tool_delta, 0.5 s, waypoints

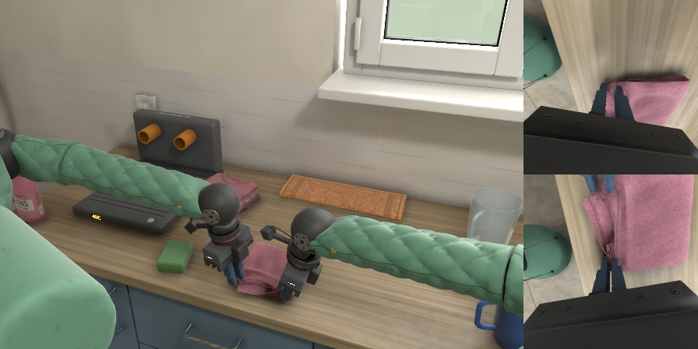R 40 719 802, -23 94 24, 34 -16 93, 5. L -74 721 859, 12 99 9, 61 -14 78, 15. Camera 744, -1 47 88, 100 2 0

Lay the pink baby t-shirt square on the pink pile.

R501493499503500501527 L498493498503499500518
